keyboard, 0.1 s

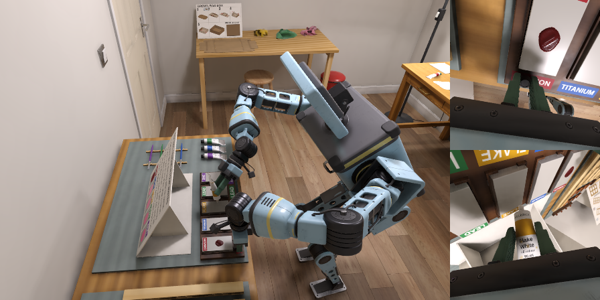R -46 863 820, -58 58 -57, 37 -43 -82, 34. L 39 937 621, 1 100 0, -7 0 100, 17. Base. Camera 972, -1 63 78, 100 1 0

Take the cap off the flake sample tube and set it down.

R> x1 L> z9
